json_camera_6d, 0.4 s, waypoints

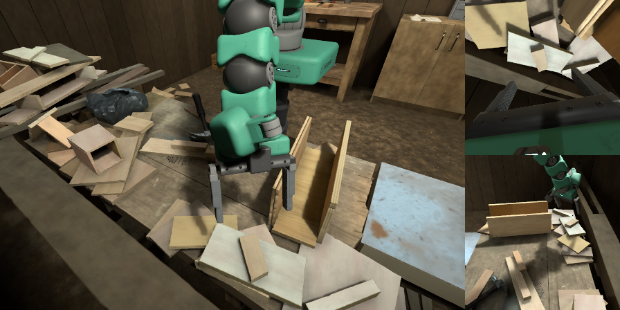R 37 89 398, 6 96 26, 97 -12 20, 110. Camera 478, -2 -78 -62
{"arm": {"position": [0.037, 0.089, 0.398], "rotation": [-0.221, -0.238, 0.946, 0.973, -0.118, 0.197], "gripper": 0.110}}

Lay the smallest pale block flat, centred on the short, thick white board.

{"arm": {"position": [0.036, 0.082, 0.396], "rotation": [-0.228, -0.240, 0.944, 0.971, -0.125, 0.202], "gripper": 0.110}}
